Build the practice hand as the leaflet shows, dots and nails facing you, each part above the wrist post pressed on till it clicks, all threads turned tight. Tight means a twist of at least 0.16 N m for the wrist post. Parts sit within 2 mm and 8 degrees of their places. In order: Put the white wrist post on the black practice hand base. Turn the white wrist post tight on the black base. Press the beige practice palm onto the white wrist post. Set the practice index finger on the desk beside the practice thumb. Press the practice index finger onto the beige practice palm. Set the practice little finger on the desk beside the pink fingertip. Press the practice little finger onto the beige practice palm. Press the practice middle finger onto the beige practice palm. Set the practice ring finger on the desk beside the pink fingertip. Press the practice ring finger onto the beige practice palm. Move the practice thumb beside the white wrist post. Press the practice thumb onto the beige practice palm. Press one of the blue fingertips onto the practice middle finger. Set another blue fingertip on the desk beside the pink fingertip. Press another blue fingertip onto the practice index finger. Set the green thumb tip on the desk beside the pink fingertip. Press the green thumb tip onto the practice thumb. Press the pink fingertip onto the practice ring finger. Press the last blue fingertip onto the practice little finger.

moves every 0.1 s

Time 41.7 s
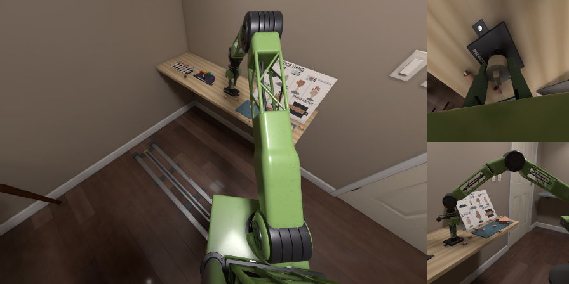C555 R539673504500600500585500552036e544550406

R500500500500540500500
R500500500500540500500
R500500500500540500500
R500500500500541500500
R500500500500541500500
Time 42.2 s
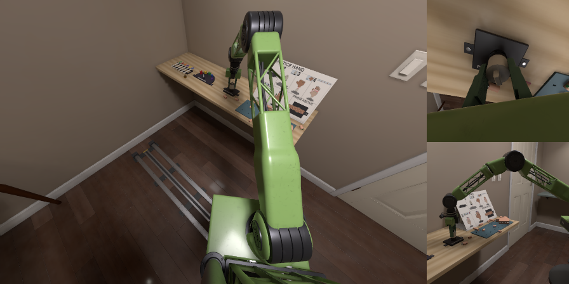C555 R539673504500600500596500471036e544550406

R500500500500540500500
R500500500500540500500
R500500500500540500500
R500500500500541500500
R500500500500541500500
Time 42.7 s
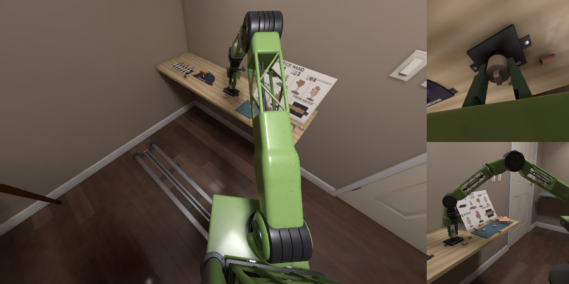C555 R539673504500600500549500413036e544550406

R500500500500540500500
R500500500500540500500
R500500500500540500500
R500500500500540500500
R500500500500541500500
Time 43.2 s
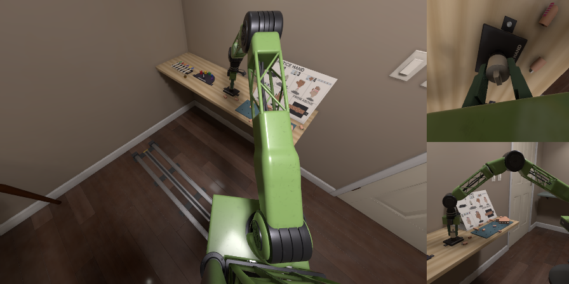C555 R539673504500600500475500403036e544550406

R500500500500541500500
R500500500500540500500
R500500500500540500500
R500500500500541500500
R500500500500541500500
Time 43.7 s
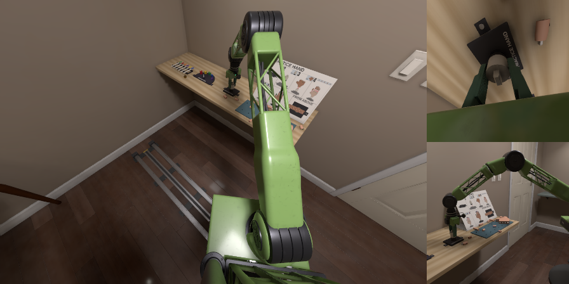C555 R539673504500600500414500448036e544550406

R500500500500535500510
R500500500500518500508
R500500500500499500500
R500500500500479500500
R500500500500466500500
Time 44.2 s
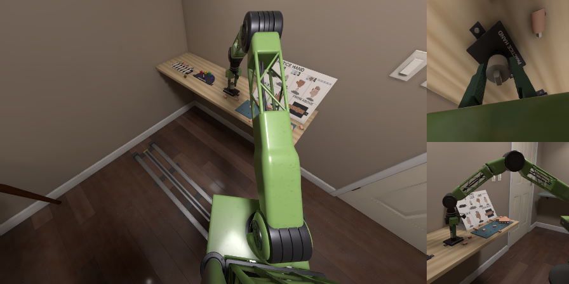C555 R539673504500600500413500451045e544550406

R500500500500461500500
R500500500500460500500
R500500500500460500500
R500500500500460500500
R500500500500461500500
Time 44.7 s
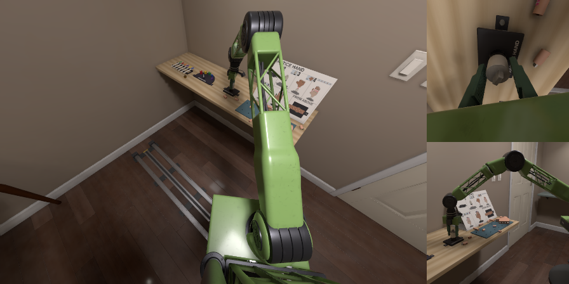C555 R539673504500600500470500404045e544550406

R500500500500461500500
R500500500500460500500
R500500500500460500500
R500500500500460500500
R500500500500461500500
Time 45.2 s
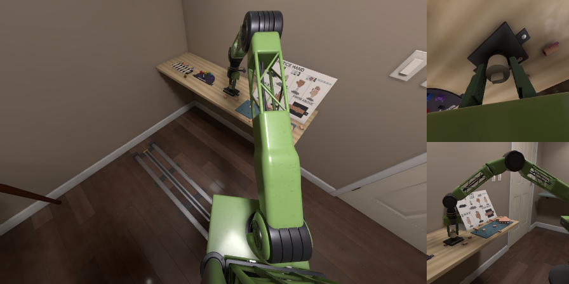C555 R539673504500600500544500410045e544550406

R500500500500461500500
R500500500500460500500
R500500500500460500500
R500500500500461500500
R500500500500461500500
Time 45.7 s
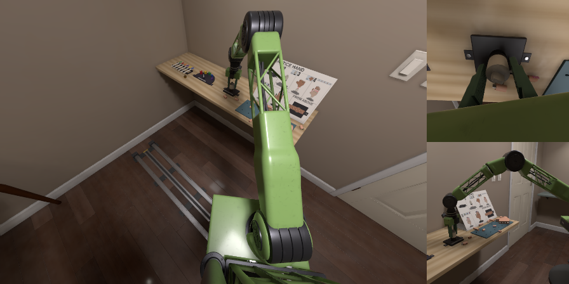C555 R539673504500600500593500464045e544550406

R500500500500460500500
R500500500500460500500
R500500500500460500500
R500500500500461500500
R500500500500461500500
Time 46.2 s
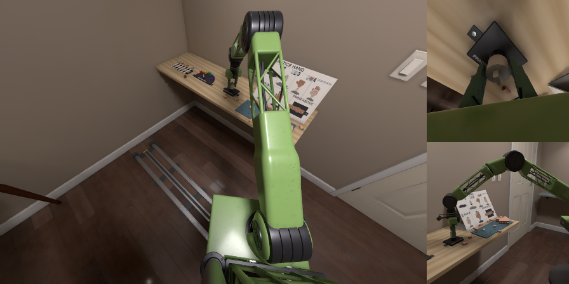C555 R539673504500600500593500538045e544550406

R500500500500460499500
R500500500500460499500
R500500500500465500487
R500500501500478500500
R500500500500490500500
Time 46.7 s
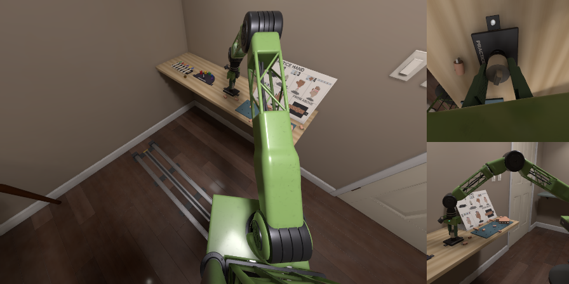C555 R539673505500600500557500582037e544550406

hold
hold
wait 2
R500500500500517500500
R500500500500534500500
R500500500500541500500
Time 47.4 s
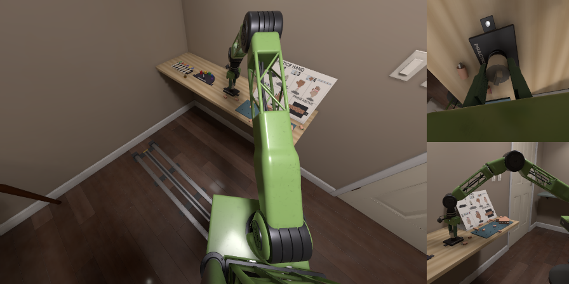C555 R539673504500600500574500567036e544550406

R500500501500541500500
R500500501500540500500
R500500501500541500500
R500500501500541500500
R500500501500541500500
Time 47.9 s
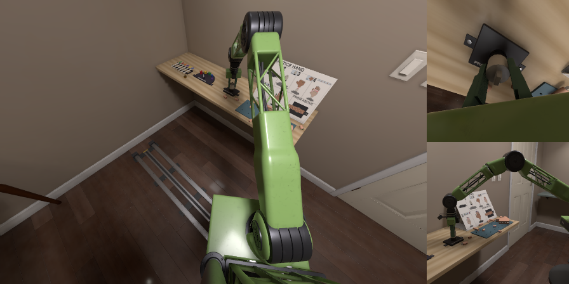C555 R539673504500600500600500496036e544550406

R500500501500541500500
R500500501500540500500
R500500501500540500500
R500500501500541500500
R500500501500532500500
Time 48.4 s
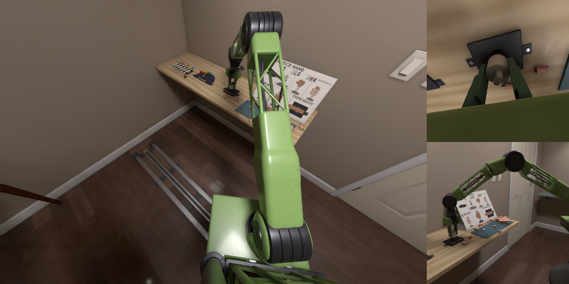C555 R539673504500600500568500427036e544550406

R500500501500515500500
hold
hold
R500500501500500500490
hold
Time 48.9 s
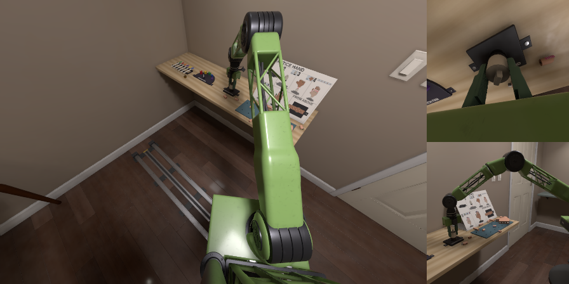C555 R539673504500600500558500418036e544550406

hold
hold
R500500501500501500500
R500500501500508500500
R500500501500517500500
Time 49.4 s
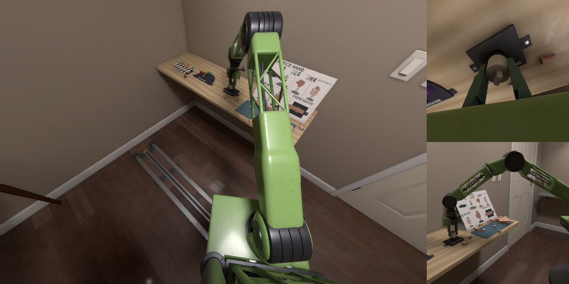C555 R539673504500600500553500415036e544550406

R500500501500521500500
R500500501500522500500
R500500500500522500500
R500500500500522500500
R500500500500522500500
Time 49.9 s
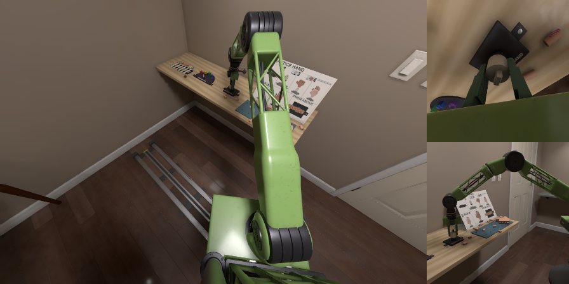C555 R539673504500600500514500401036e544550406

R500500500500522500500
R500500500500523500500
R500500500500521500500
R500500500500513500500
hold
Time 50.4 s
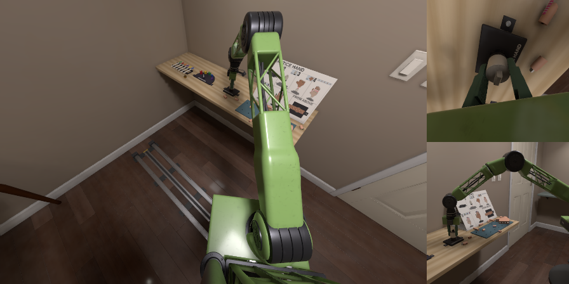C555 R539673504500600500479500402036e544550406

hold
R500499500500501500518
hold
R500500500
hold
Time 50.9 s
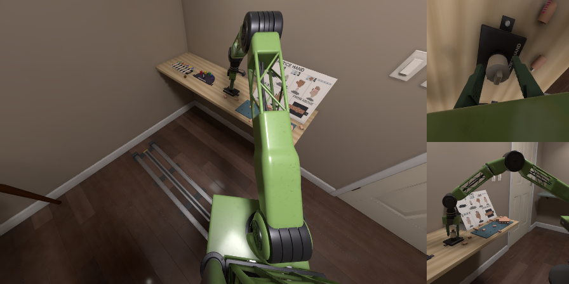C555 R539673504500600500478500402054e544550406

R500499500
R500492500
R500485500
R500476500500499500500
R501470499498497500500
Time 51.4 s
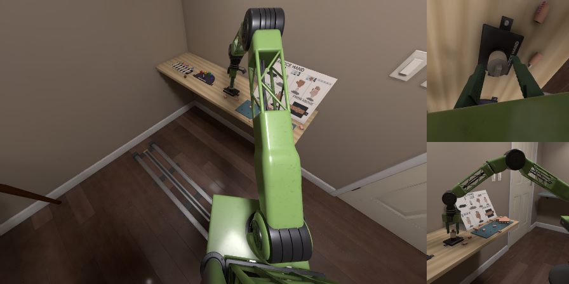C555 R539667504500600500478500402054e544547404

R502469497495491501500
R503472494492486502540
R506476489490484503540
R509478485490484503540
R511480482490484503536
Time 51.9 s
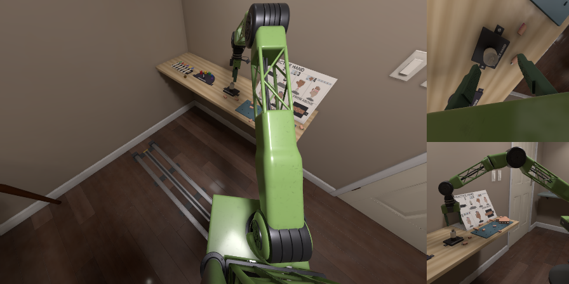C555 R541652500498599486503486401081e547544403

R511482480490484503500
R512486478490483503500
R513488477490483503500
R514490477490484502500
R515491476490484502500
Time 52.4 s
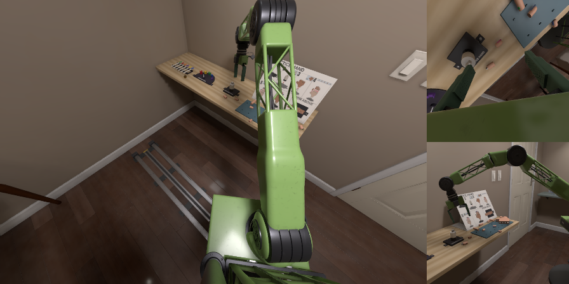C555 R548644488500595468534470411104e550541401

R514492475490484503500
R514492475490484503500
R515494476490484502500
R515496475490484502500
R515497475491483502500
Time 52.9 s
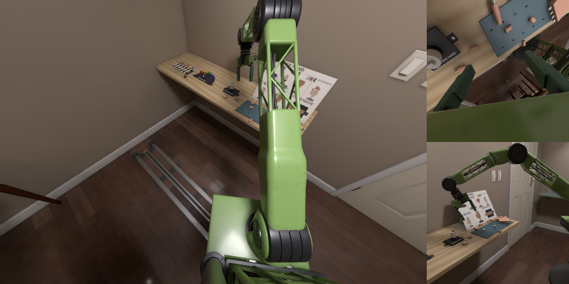C555 R556640474508588452560458432104e552538399

R514497475491483503500
R514497475490484503500
R515498475490484502500
R515499475490484502500
R514499475490484502500
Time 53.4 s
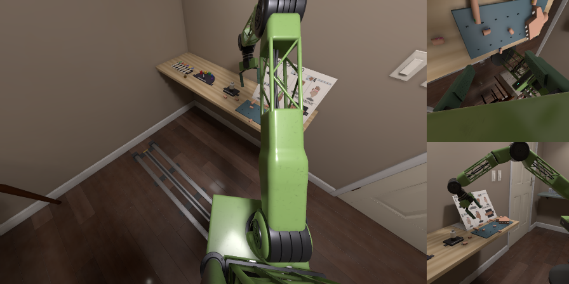C555 R563639462518580443578453459104e552534396

R514501475490484502500
R514501475491483503500
R514502475491483503500
R514502475491484502500
R514503476490484502500
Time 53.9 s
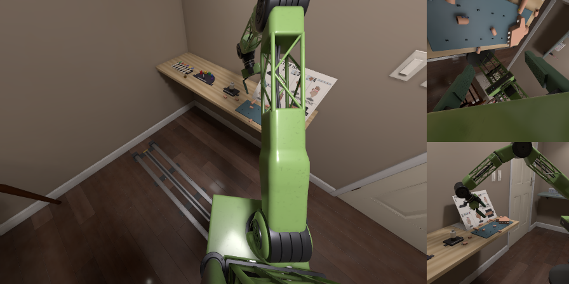C555 R572640447535570437588453497104e551529392

R515504476490484503500
R514505476491484503500
R514505476491484502500
R513505476491483502500
R513507476491483503500
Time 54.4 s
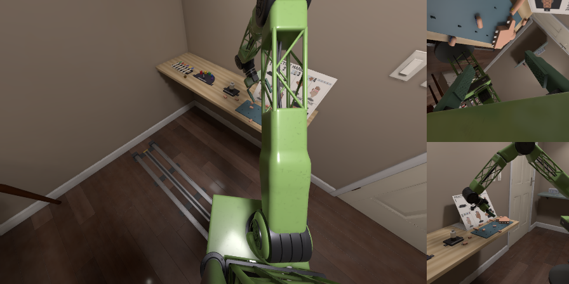C555 R580643433551561439586460533104e549524389

R513507476491484503500
R514509478490484502500
R513510478490484502500
R512511478491484503500
R513512478491484503500
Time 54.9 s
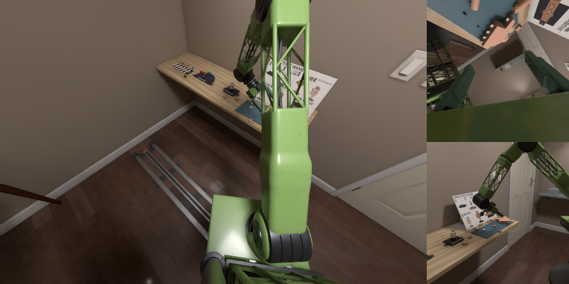C555 R587648421566553447573473563104e548521386

R513513479491484503500
R513515481491484503500
R512516481491484502500
R512518483491483502500
R513519485491484503500
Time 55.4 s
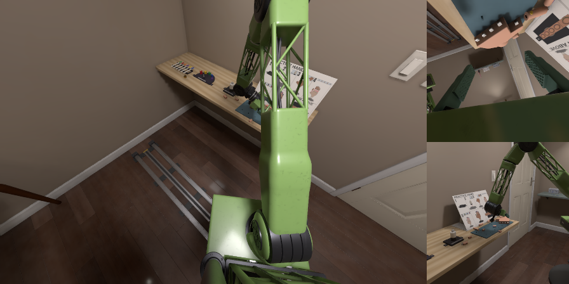C555 R594656410578549461550490586104e547521386

R513520488491485503500
R512520491492486503500
R509515494494489502500
R507510496496492501500
R503506499
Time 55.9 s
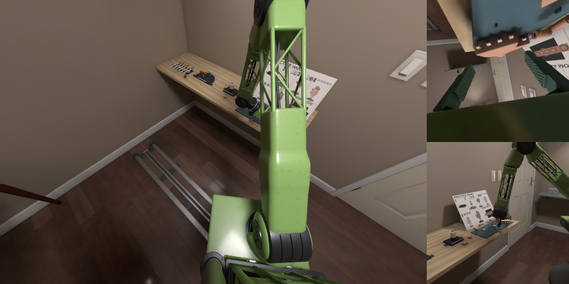C555 R600665406584548473528503596104e548525389

R501502500499499501500
hold
R500500500500500500500
R500501500
R506506499500500501500
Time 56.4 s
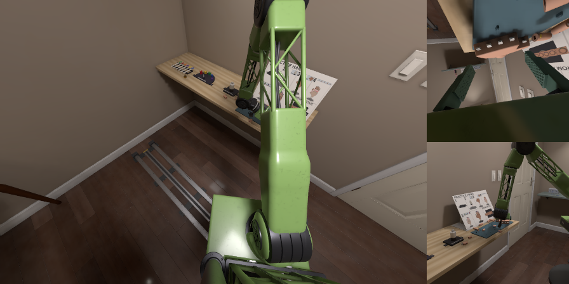C555 R600666406584548474528504596104e548525389

R512512497500500502500
R513515496
R511514496500500501500
R509512498
R507509498
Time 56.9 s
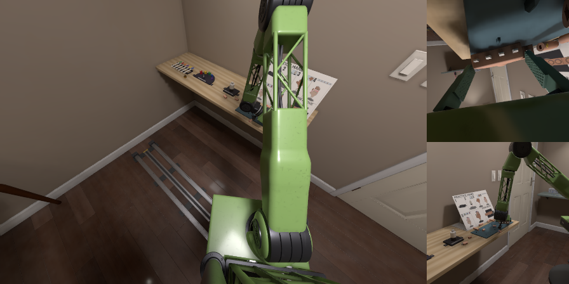C555 R606673404583550474527505596104e554529393

R504506498
R502503499
R501501500
R501501500500500500460
R500500500500500500460
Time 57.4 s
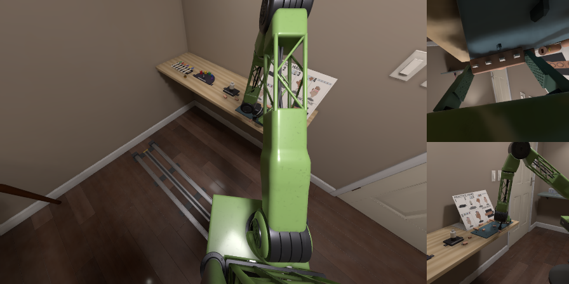C555 R608675404583550474527505596101e555531394

R500500500500500500460
R500500500500500500490
R500500500500500500490
R500500500500500500490
hold
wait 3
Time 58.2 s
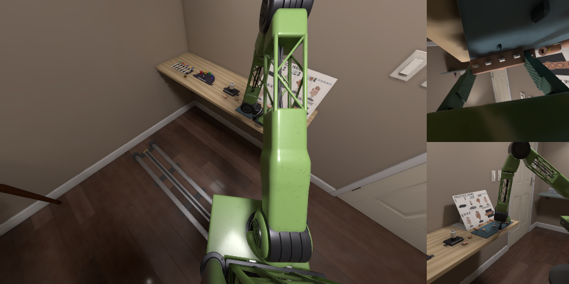C555 R608675404583550474527505596093e555531394

R500493500
R500485500
R499476501499498503500
R497469504498496506500
R492462511498495510500
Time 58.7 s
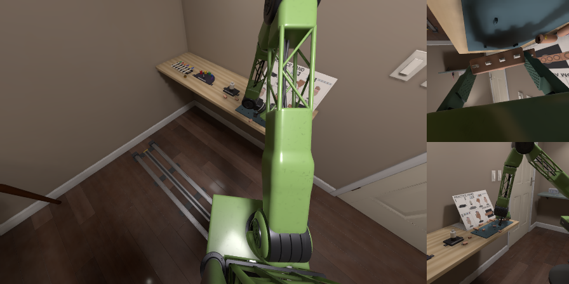C555 R607665404581554475524508597093e555521386

R487460519497494514500
R483462525496493515500
R480466530496492515500
R477470534496492515500
R477472535496492516500
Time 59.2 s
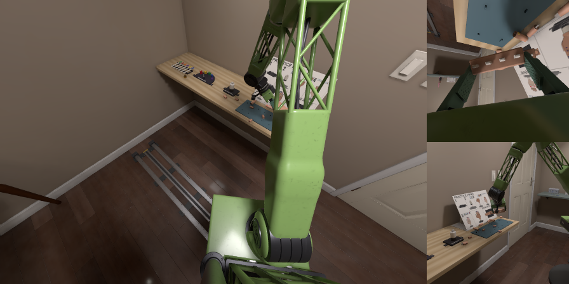C555 R599648416567571480509518598093e555503368

R476475536496492516500
R475478538496492515500
R474479539496492515500
R474481539496492516500
R474482539497492516500
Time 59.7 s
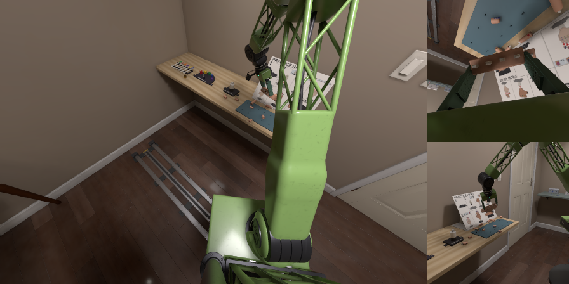C555 R583634439544588482485526595093e554500365

R473484540497492516500
R473486540496492516500
R473488541496492516500
R473490541496493515500
R473490540496493515500
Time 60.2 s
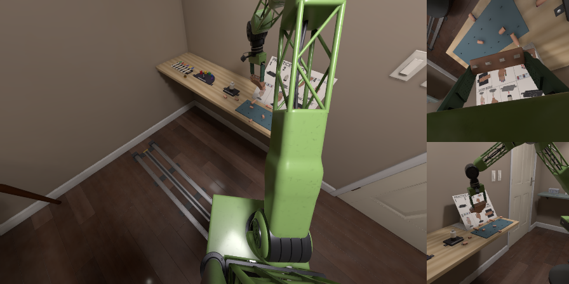C555 R569626460519596481464525590093e555507373

R474493539496493515500
R475494537496493514500
R476496536497493514500
R476499535497494514500
R478501533497494513500
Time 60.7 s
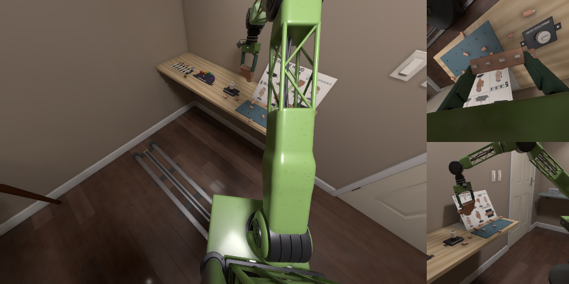C555 R555622480496597475446519582093e556522387

R478503531497494512500
R479504530497495511500
R481507529496495511500
R482511527496495511500
R483515524497495511500
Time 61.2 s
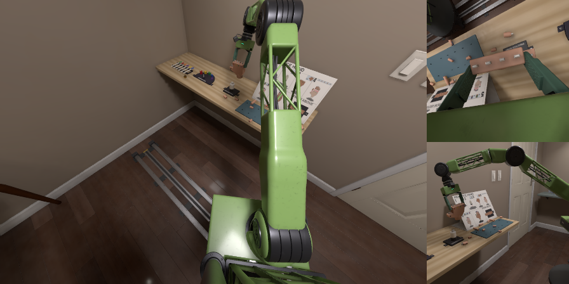C555 R544624496479592468434511575093e556544403

R485520521497495511500
R488524518497495511500
R492525512497496509500
R496521506498497507500
R498512502499498504500
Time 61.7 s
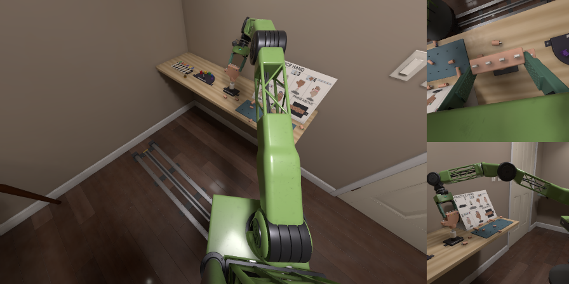C555 R539636504466586462427502568093e557567414

hold
hold
hold
R500500500500500501500
hold
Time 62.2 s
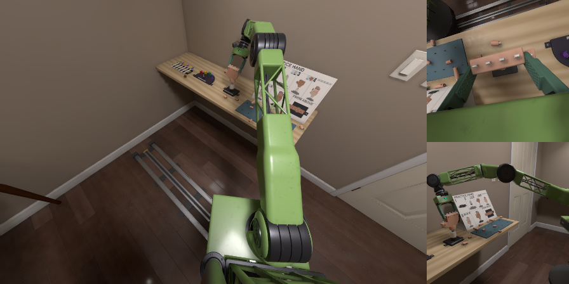C555 R538637505465585461427501568093e557568415

R501500500
R502502500500501501500
R502504500
R501504500
R500504500
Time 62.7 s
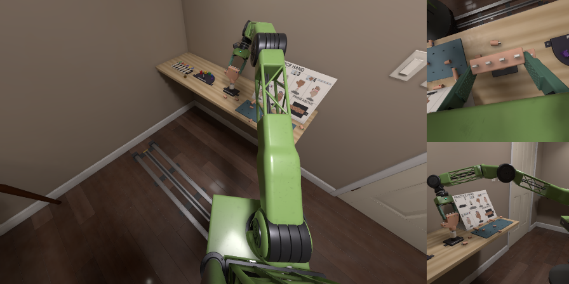C555 R539639505463585462427500569093e558568415

R500504500
R500504500
R500505500
R500505500
R500504500
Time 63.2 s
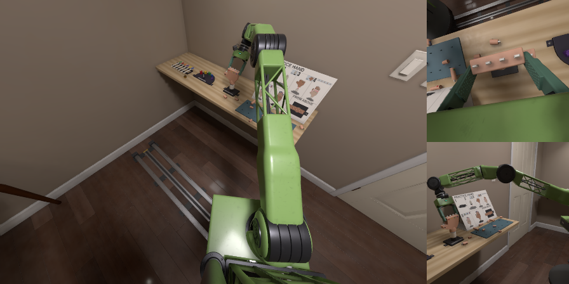C555 R539642505464585462427500569093e558569415

R500504500
R500504500
R500504500
R500506500
R500509500
